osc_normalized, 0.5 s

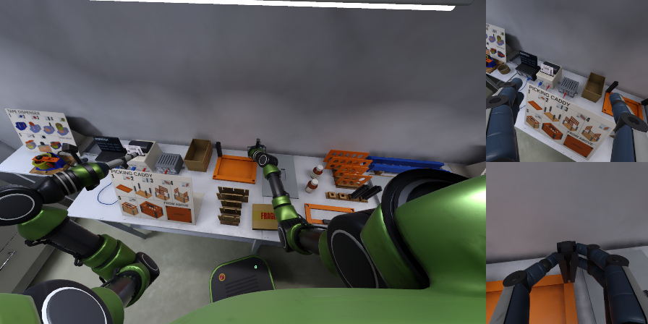R 725 -266 156, 77 -36 -53, -41 -91 4, 19, tips 0 -17 144, 12 19 147, -12 18 146. L 525 333 488, 84 0 -54, 0 -100 0, 126, tips 0 75 145, 12 -74 147, -12 -74 147. Base. Camera 105 -17 922, 57 -14 -81, -24 -97 0

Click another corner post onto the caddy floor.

[-0.001, -0.002, -0.009, 0.000, 0.000, 0.000, 0.94, 0.000, -0.001, 0.007, 0.000, 0.000, 0.000, 0.000, 0.000, 0.000, 0.000, 0.000, 0.000, 0.000, 0.000, 0.000, -1.00, 0.000, 0.000, 0.000, 0.000, 0.000, 0.000, 0.000, 0.000, 0.000, 0.000, 0.000, 0.000]
